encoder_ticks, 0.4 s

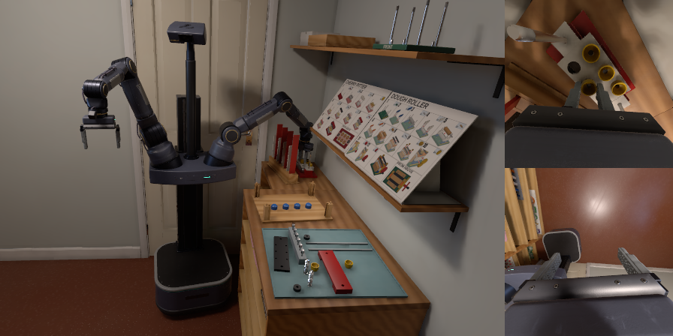R joints -13 1 -31 93 -19 81 -16, 363 -398 350, 0 0 -100, 0 -100 0, 110. L joints 87 39 -26 71 26 55 8, -49 725 85, 0 1 -100, 82 57 0, 29. Torso joints 575. Base. Camera 1691 -189 772, -88 29 -37, 29 96 7
1904,2060,1700,3102,1835,2966,1869,110,3043,2487,1749,2851,2346,2678,2133,29,575,0,0,2048

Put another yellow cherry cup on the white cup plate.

1904,2060,1700,3102,1835,2966,1869,110,3045,2498,1753,2853,2351,2666,2131,21,575,0,0,2048
